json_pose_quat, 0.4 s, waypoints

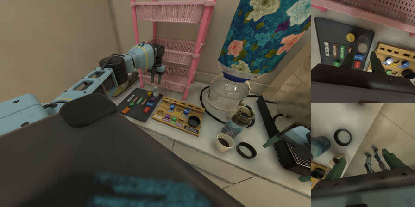R 450 -216 161, 0 0 -100, -56 -83 0, 100. L 589 457 151, -1 1 -100, 24 -97 -2, 41. Base. Head 38 43. Camera 74 51 548, 57 45 -68, 62 -78 0
{"right": {"position": [0.450, -0.216, 0.161], "rotation": [0.000, -0.956, 0.293, 0.001], "gripper": 0.100}, "left": {"position": [0.589, 0.457, 0.151], "rotation": [0.007, -0.992, -0.122, 0.006], "gripper": 0.041}, "base": [0.000, 0.000, 0.000], "head": [0.672, 0.753]}

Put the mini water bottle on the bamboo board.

{"right": {"rotation": [0.001, -0.956, 0.294, 0.000]}, "left": {"position": [0.590, 0.456, 0.135], "rotation": [0.008, -0.993, -0.121, 0.006]}}
